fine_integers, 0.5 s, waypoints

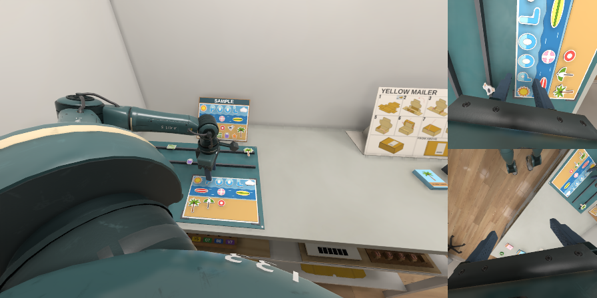R 407 -85 505, 0 0 -100, 0 100 0, 110. L 349 389 50, -1 -1 -100, -86 -51 1, 44. Base. Head 45 42. Camera 88 59 548, 53 52 -67, 71 -71 0
40745,-8521,50466,2,31415,8,11000,34938,38928,4973,27227,-15478,-10,4353,0,0,0,7848,7347

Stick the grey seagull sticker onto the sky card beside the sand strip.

40753,-8520,50461,3,31416,6,11000,38431,46998,4463,24989,-19007,50,4353,0,0,0,7843,7344
